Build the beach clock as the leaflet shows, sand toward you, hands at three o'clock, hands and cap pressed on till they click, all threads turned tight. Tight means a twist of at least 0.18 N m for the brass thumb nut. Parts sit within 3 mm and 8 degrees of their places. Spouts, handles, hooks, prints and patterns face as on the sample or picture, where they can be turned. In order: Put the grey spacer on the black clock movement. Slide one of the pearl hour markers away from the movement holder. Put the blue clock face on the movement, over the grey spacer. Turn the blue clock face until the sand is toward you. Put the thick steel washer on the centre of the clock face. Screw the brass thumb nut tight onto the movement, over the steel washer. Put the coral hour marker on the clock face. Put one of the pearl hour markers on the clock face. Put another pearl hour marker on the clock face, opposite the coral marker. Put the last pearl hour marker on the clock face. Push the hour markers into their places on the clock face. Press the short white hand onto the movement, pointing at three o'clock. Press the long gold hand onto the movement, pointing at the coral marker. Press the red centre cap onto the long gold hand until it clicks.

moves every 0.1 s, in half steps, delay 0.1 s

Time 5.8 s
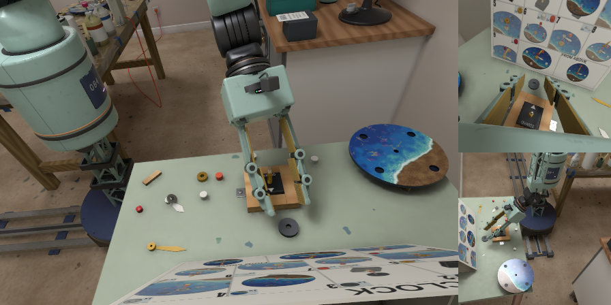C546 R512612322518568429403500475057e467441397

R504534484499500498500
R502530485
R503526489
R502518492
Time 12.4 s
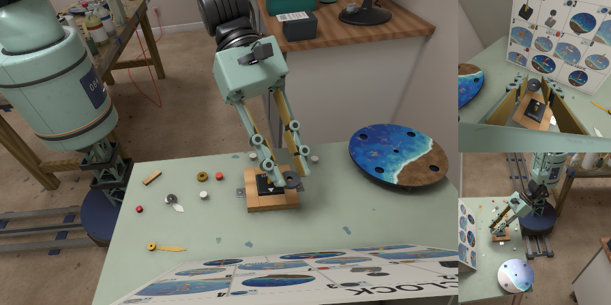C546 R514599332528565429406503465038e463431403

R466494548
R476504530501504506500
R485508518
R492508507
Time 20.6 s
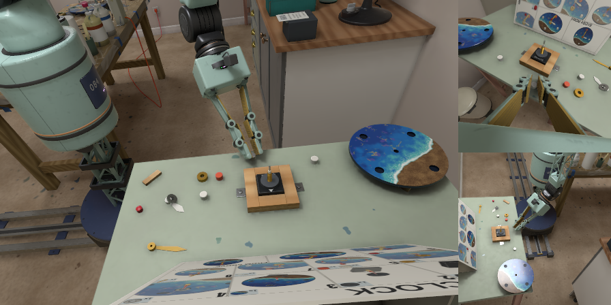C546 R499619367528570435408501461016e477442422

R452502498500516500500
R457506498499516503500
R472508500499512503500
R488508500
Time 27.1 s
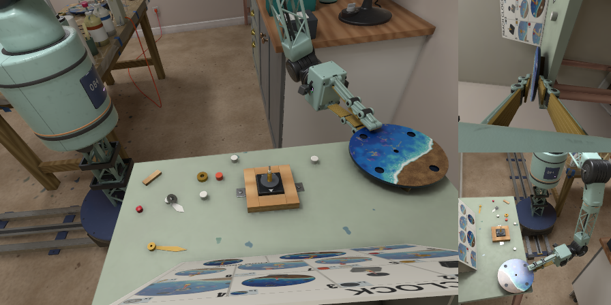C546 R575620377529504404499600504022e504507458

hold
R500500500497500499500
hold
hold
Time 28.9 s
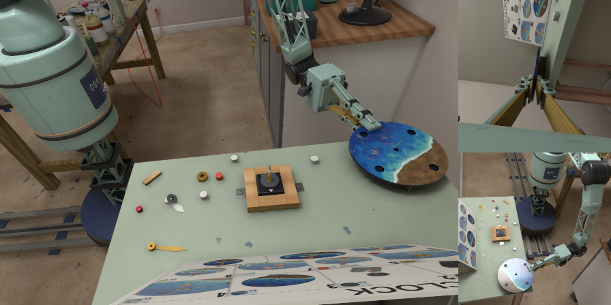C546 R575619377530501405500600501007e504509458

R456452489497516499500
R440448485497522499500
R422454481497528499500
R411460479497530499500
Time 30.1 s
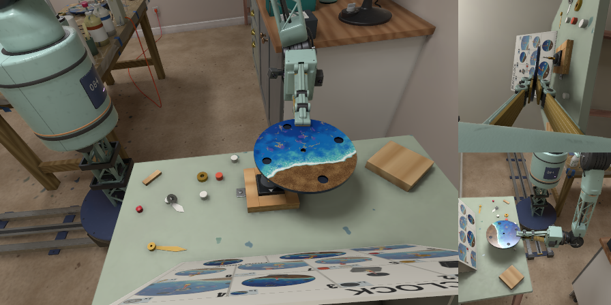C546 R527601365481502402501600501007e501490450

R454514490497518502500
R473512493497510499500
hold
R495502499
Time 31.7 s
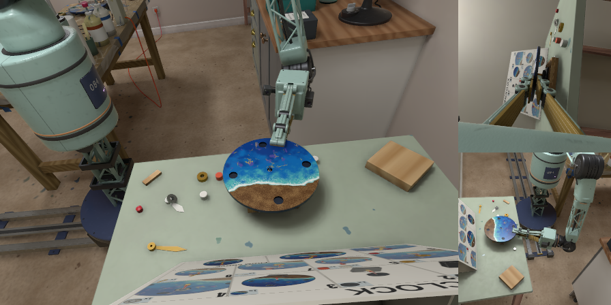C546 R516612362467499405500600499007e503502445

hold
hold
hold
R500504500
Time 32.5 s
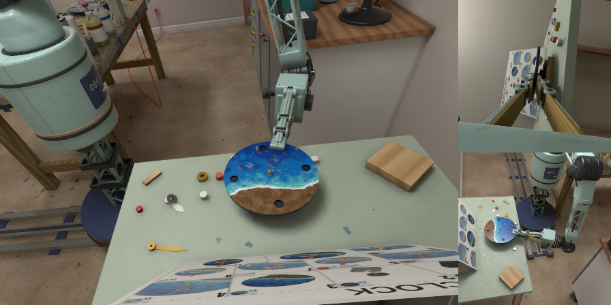C546 R516615362468500405500600500007e503504445

R500512500
hold
hold
hold
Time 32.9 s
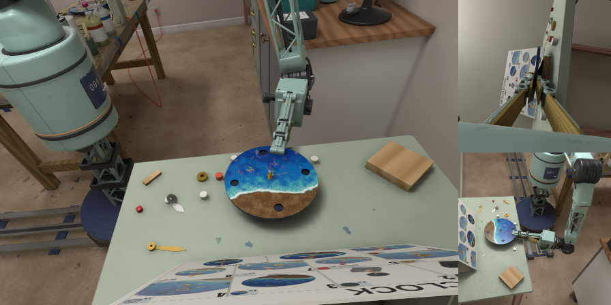C546 R516618362468499405500600499007e504508445

R501500502502500499510
hold
hold
hold
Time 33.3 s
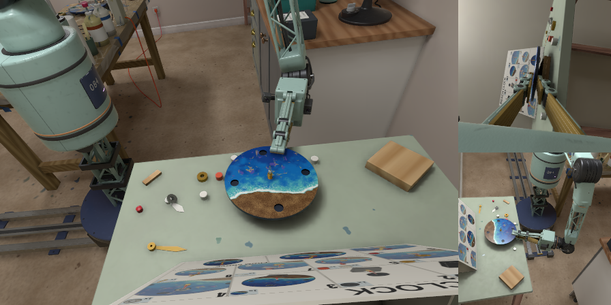C546 R516618362468500405500600500018e503507445

hold
hold
R501500506
R504500514
R507498524500502500500
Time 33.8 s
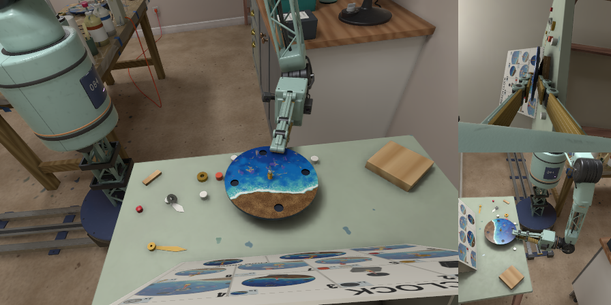C546 R516618363468500405500600500018e503507445

R511496531503504498540
R512490532509506495540
R511480531515510491540
R506472518521514485540
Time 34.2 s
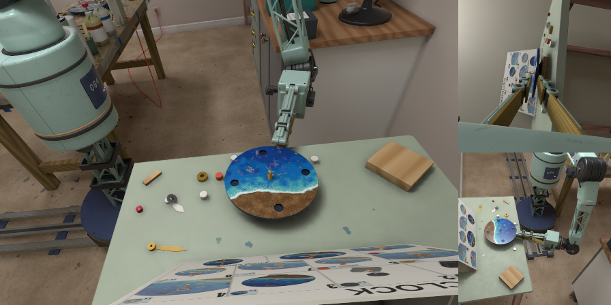C546 R518617369465504406502600503023e503505450

R502468508525518480540
R499466498527522479500
R499466494529522478500
R496466489529522478500
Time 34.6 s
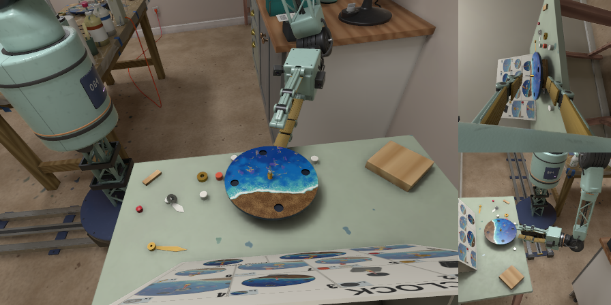C546 R518610371456524414517597519069e500488448

R494468485528522476500
R494470482528522476500
R492472479528522476500
R491472477525520476500
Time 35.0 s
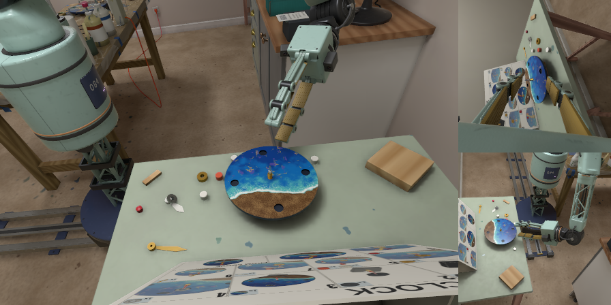C546 R517603368450547427535588532069e494469439

R490474476524522474500
R490476476524522474500
R491478473524522474500
R490480471524522474500
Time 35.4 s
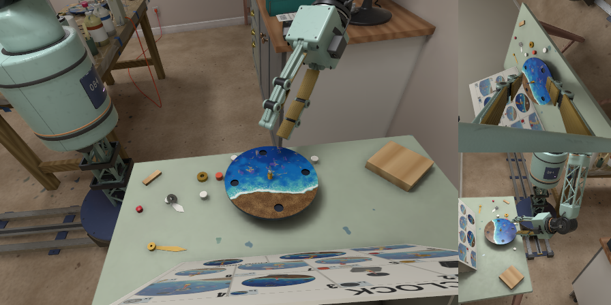C546 R515599363451567444555574539069e485453428

R489482469523522472500
R490484467521522473500
R488486468521522473500
R487490466520522472500
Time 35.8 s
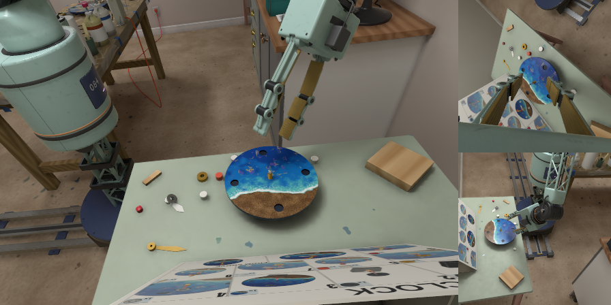C546 R513595357458582462574556539069e474440415

R486490462518522471500
R486496462518524471500
R486502462518524471500
R486510462516526472500
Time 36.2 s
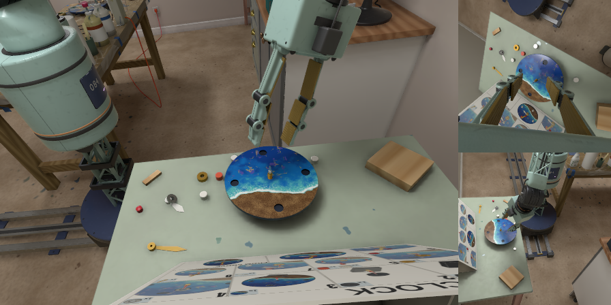C546 R511594349470593479589535531069e463431403

R487518466514526473500
R491530468514526473500
R492536475514526473500
R494538482511524475500
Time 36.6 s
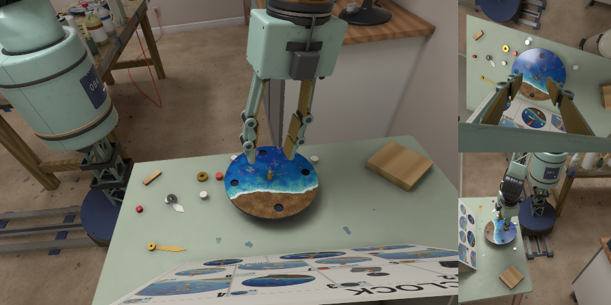C546 R508598342486599493598515516069e453427391

R496538489508520479500
R497528495505516485500
R498518497504510491500
R499508498501504495500
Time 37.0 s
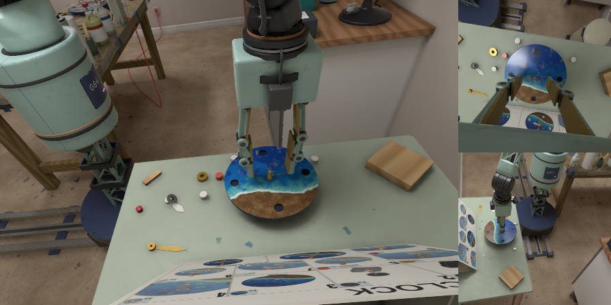C546 R508605340498600499600502502069e449428383

hold
hold
R501500502
hold
hold
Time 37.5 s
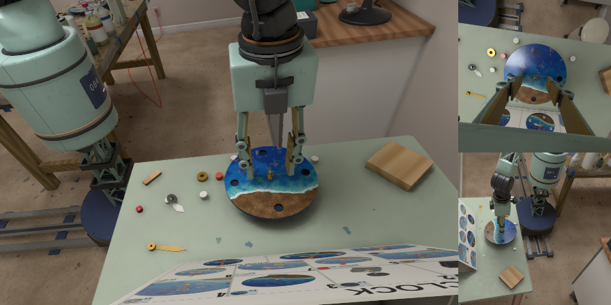C546 R507606340500600499600500501069e448428382

R501506502
R501514502
R501524502
R499526503
R501522502
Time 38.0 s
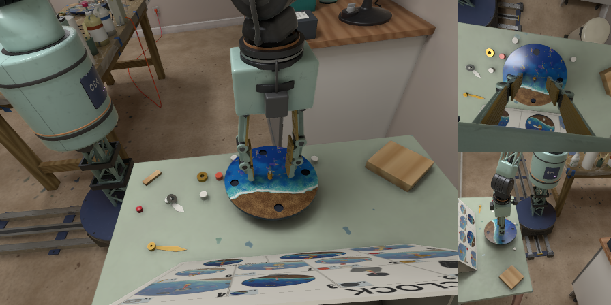C546 R508608340500600499600500501069e450430382

R501512502
hold
R500504500500498500500
R500504500500488500500
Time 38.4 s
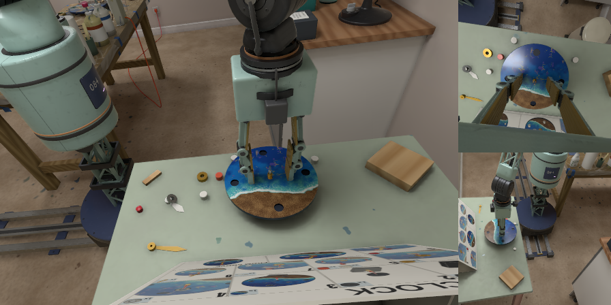C546 R508611340500600499600500501069e451431381

R500504500500472500500
R500504500500454500500
R499504498500442500500
R501504497500436500500
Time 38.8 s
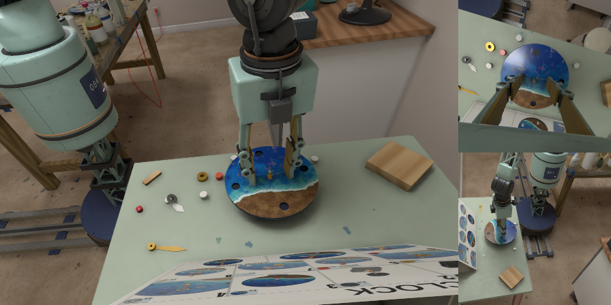C546 R508611340500600499599500515069e450431381

R502504499500434500500
R500504500500434500500
R500504500500434500500
R500504500500434500500
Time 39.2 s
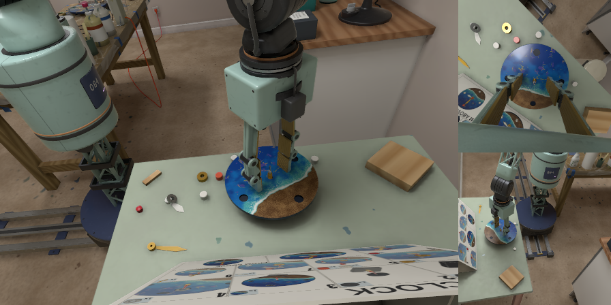C546 R508611340500600500579500562069e450431381

R500504500500434500500
R500504500499434498500
R500504500499434498500
R500504500500434500500
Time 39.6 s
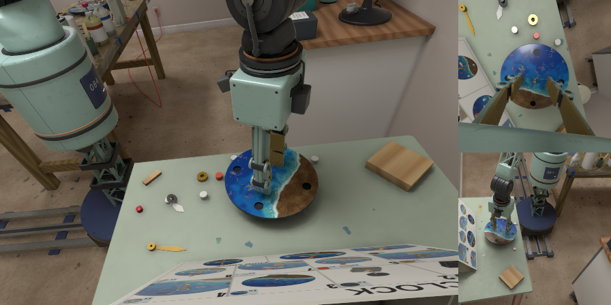C546 R508611340500600500542500591069e450431381

R500504500500434500500
R500504500500434500500
R500504500500434500500
R502504499500434500500
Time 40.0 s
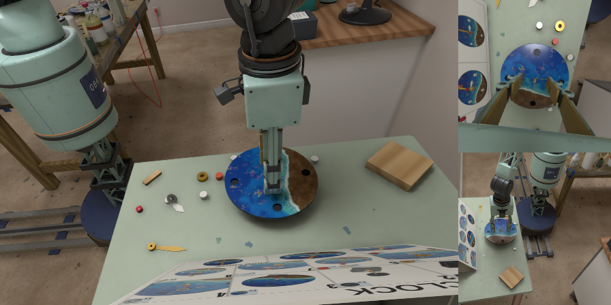C546 R508611340501600500495500600069e450431381

R500504500500434500500
R500504500500436500500
R500504500499436498500
R500504500499434498500
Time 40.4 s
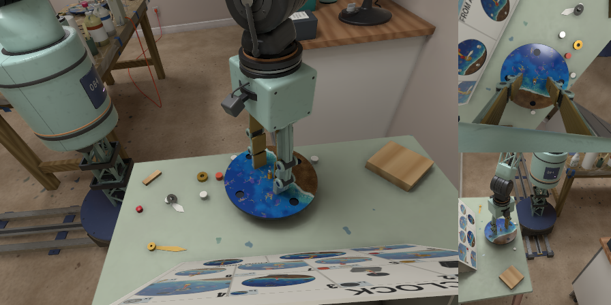C546 R508611340500600500450500587069e450432381

R500504500500434500500
R500504500500434500500
R500504500500434500500
R500504500500434500500
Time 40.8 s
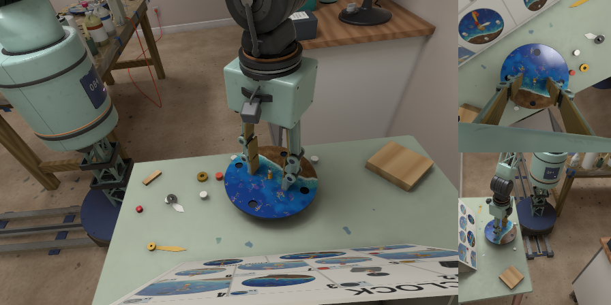C546 R508611340500600500416500555069e450431381

R500504500500436500500
R500504500500446500500
R500504500500462500500
R501504502500480500500
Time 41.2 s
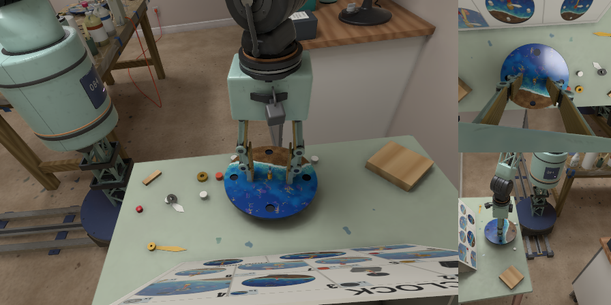C546 R508611340500600500401500513069e450432380

hold
hold
R500498500
R500490500
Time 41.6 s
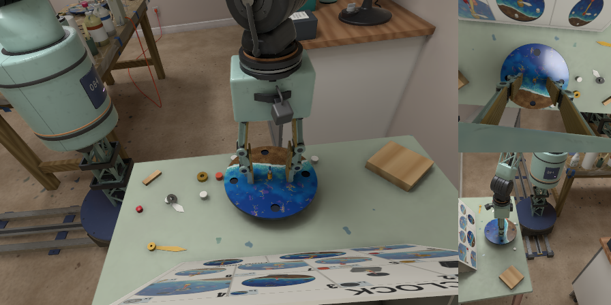C546 R508611340500600500400500504069e450431381

R500476500500498500500
R498464501499494498471
R496460500496490500500
R490460499491484501500
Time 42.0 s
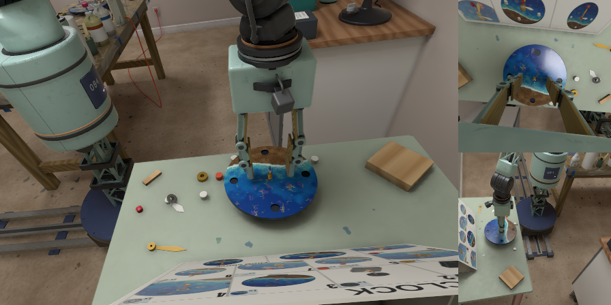C546 R507606340501600499400501502069e448428382

R486466499488476500500
R478472499487470501500
R471478498485466502500
R467482499486466504500
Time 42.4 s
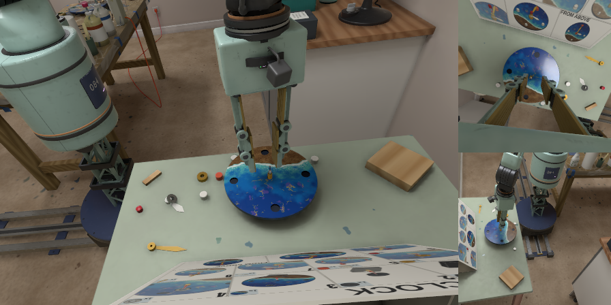C546 R504599340502600491401500483040e444421387

R463486496488466503500
R461490497488464503500
R460494498489464504500
R460494498489464504500
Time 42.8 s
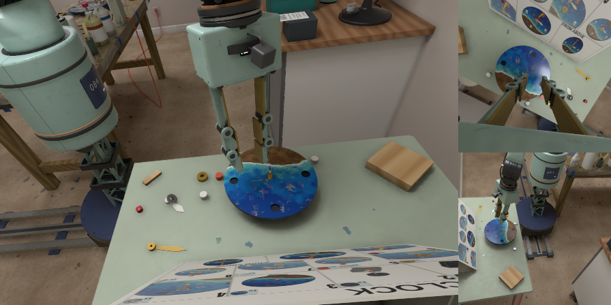C546 R496596339504598483409497458040e440415390

R459496497490464503500
R457498498492464502500
R455498499495464503500
R455502499495464503500
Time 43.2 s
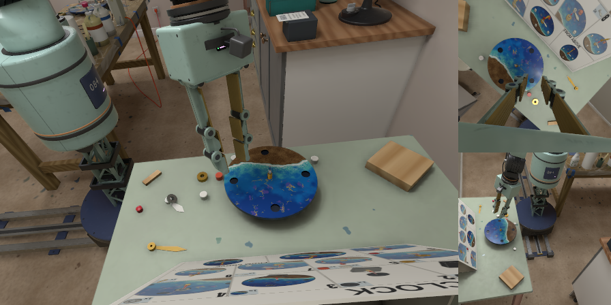C546 R488595339508597478421493439040e435410391

R454502497497464502500
R452502498497464499500
R451504496497464499500
R451508499500462500500
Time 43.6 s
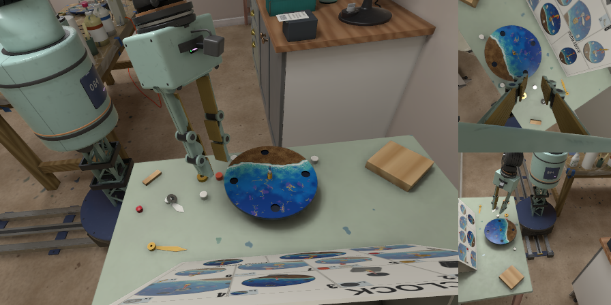C546 R479596338513597478440490420040e429407388

R449510500502462499500
R448514498501464497500
R447516501502464496500
R445518502504464495500
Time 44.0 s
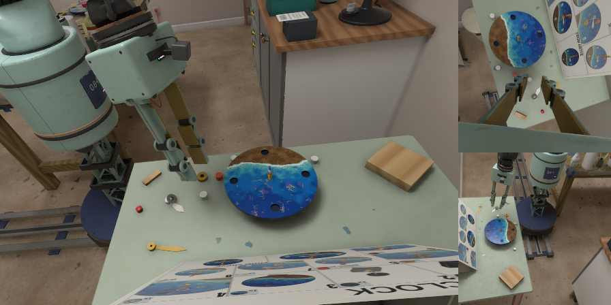C546 R467597338521596483467490406040e421405382

R447522501506464494500
R448526503508464493500
R454530501508464493500
R457532502508466493500
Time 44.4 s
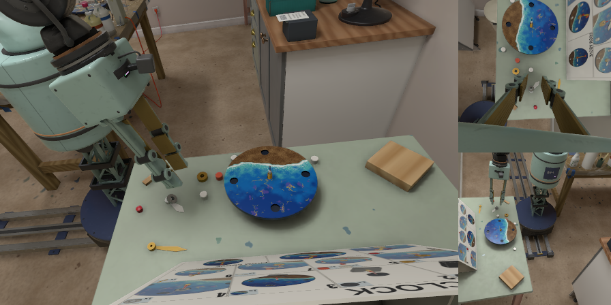C546 R457601338529595492493494400040e412407372

R466532502508470493500
R476528503508474493500
R488522503507480496500
R494514501503488498500
